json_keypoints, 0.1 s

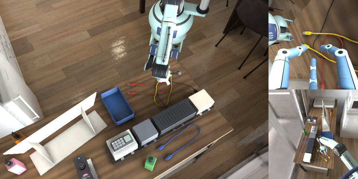R 493 65 74, -50 6 -87, 83 -26 -49, 44, tips 0 -30 146, 26 15 146, -26 15 146. Base. Camera 1274 105 1190, -49 -14 -86, -28 96 0
{"arm": {"points": [552.0, 58.2, 177.8, 466.2, 73.7, 89.4, 519.0, 57.2, 58.1], "thumb": [0.0, -29.9, 146.4], "index": [26.0, 14.8, 146.4], "middle": [-25.5, 14.8, 146.3]}, "base": [0.0, 0.0, 0.000]}

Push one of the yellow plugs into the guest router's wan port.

{"arm": {"points": [537.0, 68.9, 170.7, 442.8, 60.8, 90.3, 494.7, 59.8, 54.4], "thumb": [0.0, -30.0, 146.4], "index": [26.0, 14.9, 146.3], "middle": [-25.3, 14.8, 146.2]}, "base": [0.1, 0.0, 0.000]}
